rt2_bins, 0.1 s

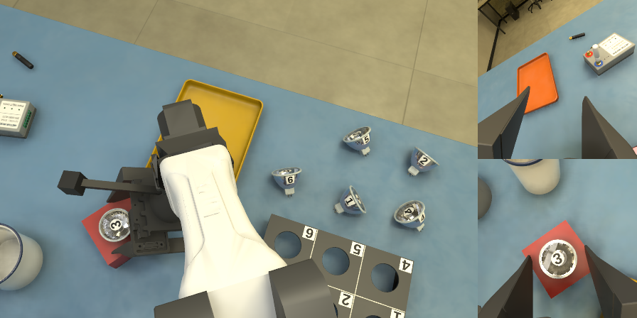R 219 -73 60, -21 50 -84, 92 39 0, 75. L 281 309 114, 85 -6 -52, -40 -71 -58, 75. Camera 117 -259 644, 38 5 -92, 19 -98 3

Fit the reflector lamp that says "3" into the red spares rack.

0 130 127 137 127 128 128 1 128 128 128 128 128 128 0
